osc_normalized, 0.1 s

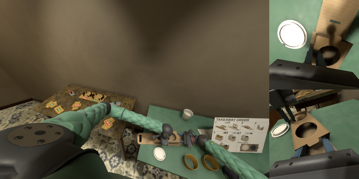R 632 -119 17, -12 89 -44, 99 14 0, 50. L 526 -14 32, 0 0 -100, 89 46 -1, 12. Base. Camera 133 39 876, 69 36 -62, 47 -89 0

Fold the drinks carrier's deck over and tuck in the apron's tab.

[0.000, 0.000, 0.000, 0.000, 0.000, 0.000, 0.10, -0.005, -0.005, 0.027, 0.000, 0.000, 0.000, 0.89, 0.000, 0.000, 0.000]
